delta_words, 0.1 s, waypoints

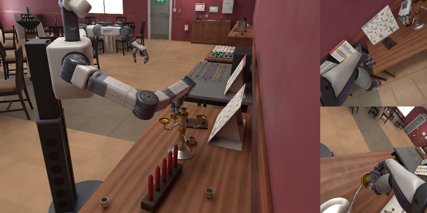R 97 590 1277, 0 100 -1, -32 1 95, 21, tips 14 30 123, 24 66 125, 6 66 124, -10 40 63, -21 39 57. L -134 395 1698, 0 100 0, -97 0 24, 55, tips 15 -12 125, 24 -82 125, 6 -82 126, -10 -40 66, -21 -39 59. Base. Camera 769, 1 40 92, 100 -2 0

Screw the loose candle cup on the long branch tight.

R left 1 tipaway 1 cw 26 close 15t504528489i498487496m500487495r500500498l501501498 L right 0 cw 1 open 1t500500500r500500500l500500498 B500500500
